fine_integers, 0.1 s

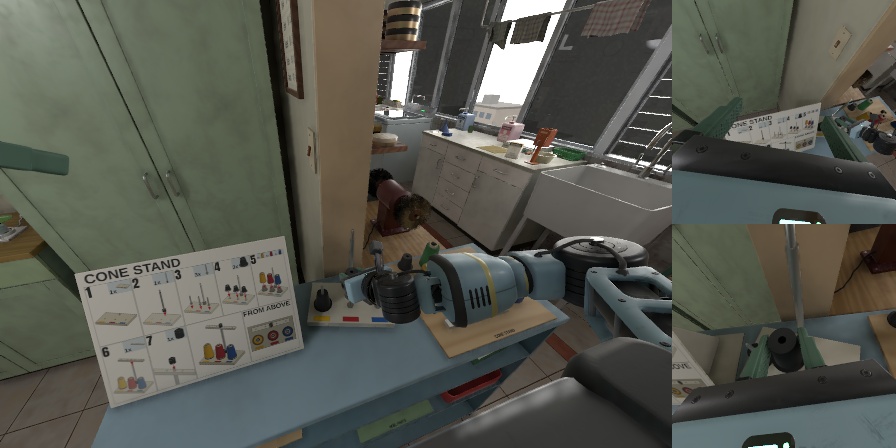R 514 -189 148, 83 11 -54, 13 -99 0, 38. L 437 233 531, 78 -34 -53, -43 -90 -5, 110. Base. Head -17 34. Camera 122 -26 602, 79 -24 -56, -29 -96 0
51388,-18872,14827,-26935,-1802,-14734,3751,43664,23346,53113,25365,-6110,14300,11000,0,0,0,-2991,5997

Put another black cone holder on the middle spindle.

51388,-18872,14527,-26940,-1798,-14732,3505,43678,23346,53095,25365,-6109,14296,11000,6,-3,-3,-2972,5998
